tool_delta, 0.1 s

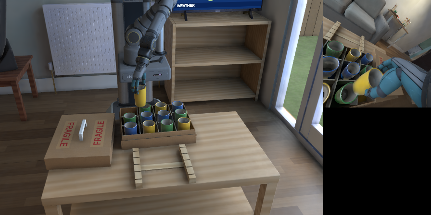R -101 613 1243, 1 100 0, -47 0 -88, 46, tips 12 7 105, 17 66 105, 3 66 105. Base. Camera 1256, 0 49 87, 100 0 0

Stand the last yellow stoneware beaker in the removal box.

R458518503500500515485t501518498i500488498m501494498
